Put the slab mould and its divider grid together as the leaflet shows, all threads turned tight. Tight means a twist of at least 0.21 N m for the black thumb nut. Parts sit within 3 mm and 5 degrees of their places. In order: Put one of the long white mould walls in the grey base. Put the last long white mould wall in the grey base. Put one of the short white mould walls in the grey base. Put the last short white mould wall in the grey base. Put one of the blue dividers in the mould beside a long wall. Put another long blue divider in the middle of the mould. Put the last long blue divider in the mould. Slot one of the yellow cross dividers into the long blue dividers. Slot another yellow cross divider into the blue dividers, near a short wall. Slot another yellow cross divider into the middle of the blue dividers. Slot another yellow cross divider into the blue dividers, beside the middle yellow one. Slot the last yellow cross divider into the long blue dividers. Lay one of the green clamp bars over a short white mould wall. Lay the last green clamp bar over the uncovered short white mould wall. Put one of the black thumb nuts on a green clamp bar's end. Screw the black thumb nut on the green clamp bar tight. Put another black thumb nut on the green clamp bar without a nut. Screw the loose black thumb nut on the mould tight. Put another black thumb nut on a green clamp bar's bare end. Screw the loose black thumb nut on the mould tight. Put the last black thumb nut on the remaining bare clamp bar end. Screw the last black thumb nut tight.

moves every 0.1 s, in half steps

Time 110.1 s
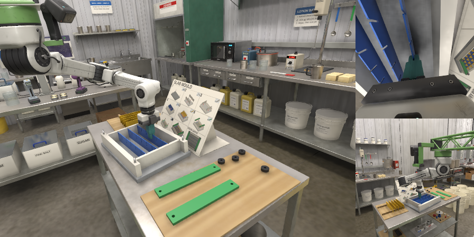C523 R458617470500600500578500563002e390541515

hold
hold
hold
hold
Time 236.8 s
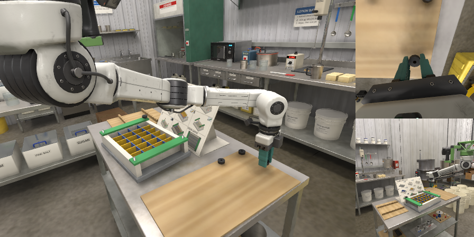C523 R572616409500600500571500570029e491545409

R450414502500456500500e446470545
R432426502500440500500
R422440500498432502500
R420454499498428502500
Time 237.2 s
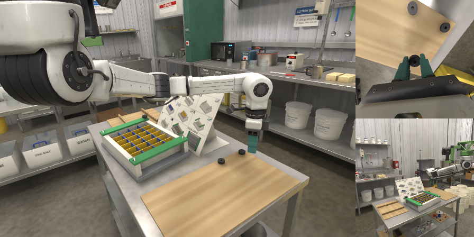C523 R558602410501600500535499594029e478541418

R418466499498426502500
R418474501498426502500e423508518
R418482503498426502500
R418486501500426502500
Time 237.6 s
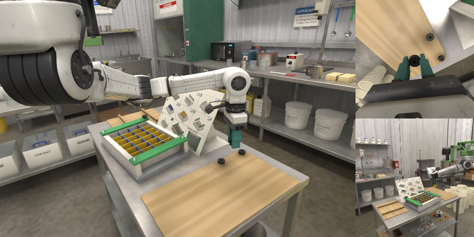C523 R541596410500600500482500598029e461543422

R418492499500426500500
R420496501498428500500e423524496
R420500501498428500500e422506500
R420500501500428502500e422498500
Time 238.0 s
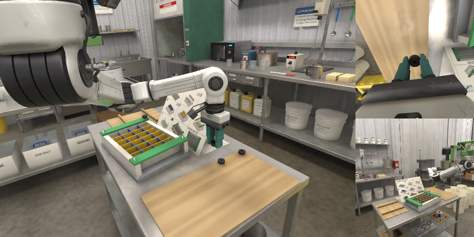C523 R524596410501600501434500576029e445548421

R418500501500426502500e420486501
R420500501498426500500e419494493
R420500501498428500500e419492491
R420500501498428500500e419492487
